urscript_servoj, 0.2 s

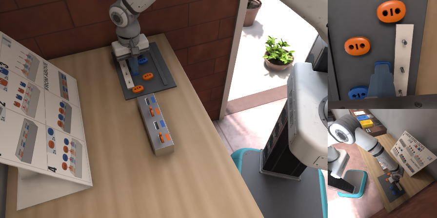R joints 104 57 77 0 46 -142, -100 -629 25, 0 -1 -100, 61 -79 1, 0. Torso joints 501. Base. Camera 542 -318 664, -60 -20 -78, -26 97 -5
servoj([1.8214, 0.9931, 1.3444, 0.0052, 0.7982, -2.4839])
rq_move(255)
set_torso([0.501])
set_base([0.000, 0.000, 0.0000])

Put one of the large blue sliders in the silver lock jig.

servoj([1.8301, 0.9853, 1.3680, 0.0051, 0.7831, -2.4923])
set_base([0.000, 0.000, -0.0002])
